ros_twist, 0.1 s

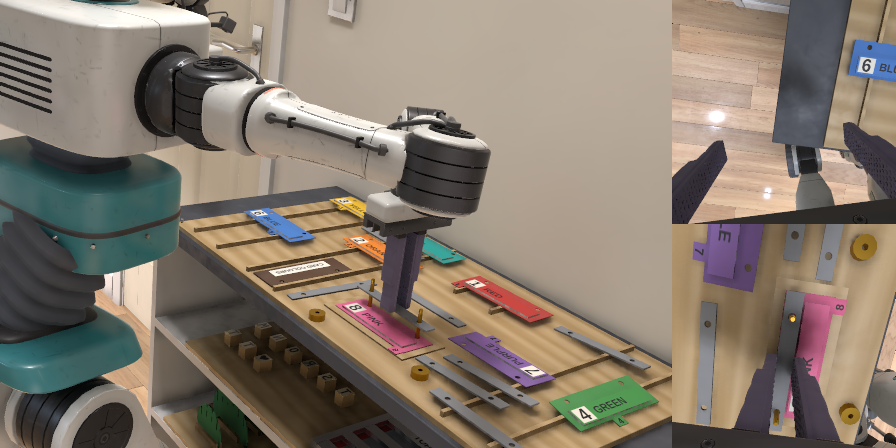R 314 -376 848, 0 1 -100, -96 28 1, 17. L 410 180 953, 0 0 -100, 0 -100 0, 128. Base. Camera -705 -971 1399, 76 54 -35, 61 -79 11

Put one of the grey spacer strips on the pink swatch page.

right_twist: {linear: {x: 0.000, y: 0.000, z: -0.022}, angular: {x: 0.00, y: 0.00, z: 0.00}}
right_gripper: {position: 0.010}
left_twist: {linear: {x: 0.000, y: 0.000, z: 0.000}, angular: {x: 0.00, y: 0.00, z: 0.00}}
left_gripper: {position: 0.128}
cmd_vel: {linear: {x: 0.000, y: 0.000}, angular: {z: 0.00}}
